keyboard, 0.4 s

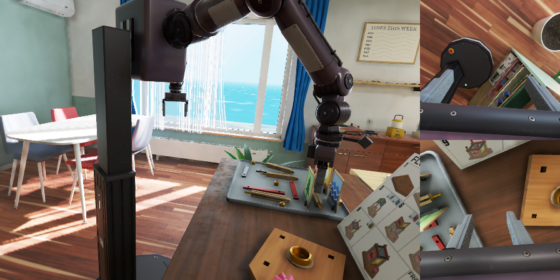R 333 272 629, 0 100 -1, -46 0 -89, 50. L -182 204 1320, 0 100 0, 95 0 32, 110. Base. Camera 422, 2 25 97, 100 -7 0

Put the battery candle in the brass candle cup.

R> d59 r9 w96 q3
